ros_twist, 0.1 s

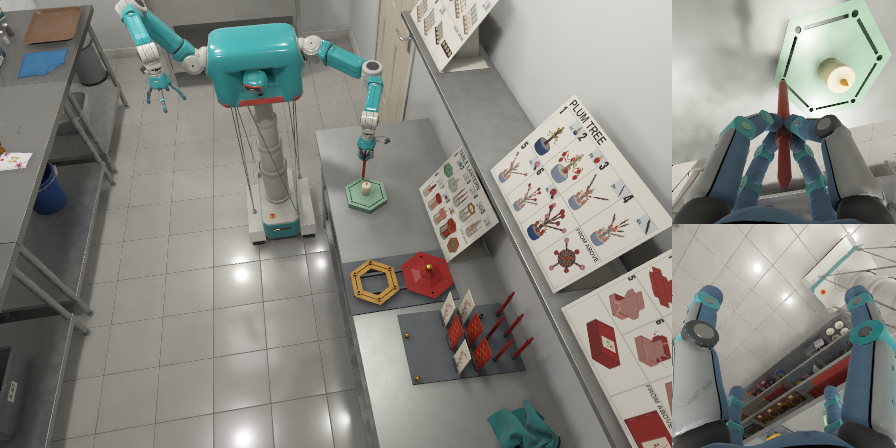R 293 -385 1284, 0 0 -100, 0 100 0, 126, tips 0 -73 123, 72 0 123, 0 72 123, -72 0 123. L 532 434 1041, 1 -3 -100, 87 50 -1, 8, tips 0 10 123, 11 0 123, 0 -11 123, -10 0 123. Base. Camera 1889 66 2451, -58 10 -81, 17 99 0

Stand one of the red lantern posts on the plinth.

right_twist: {linear: {x: 0.000, y: 0.000, z: 0.000}, angular: {x: 0.00, y: 0.00, z: 0.00}}
right_gripper: {position: 0.126}
right_thumb: {thumb_x: 0.000, thumb_y: 0.000, thumb_z: 0.000}
right_index: {index_x: 0.000, index_y: 0.000, index_z: 0.000}
right_middle: {middle_x: 0.000, middle_y: 0.000, middle_z: 0.000}
right_ring: {ring_x: 0.000, ring_y: 0.000, ring_z: 0.000}
left_twist: {linear: {x: 0.004, y: 0.001, z: -0.011}, angular: {x: 0.00, y: 0.00, z: 0.00}}
left_gripper: {position: 0.000}
left_thumb: {thumb_x: 0.000, thumb_y: 0.000, thumb_z: 0.000}
left_index: {index_x: 0.000, index_y: 0.000, index_z: 0.000}
left_middle: {middle_x: 0.000, middle_y: 0.000, middle_z: 0.000}
left_ring: {ring_x: 0.000, ring_y: 0.000, ring_z: 0.000}
cmd_vel: {linear: {x: 0.000, y: 0.000}, angular: {z: 0.00}}
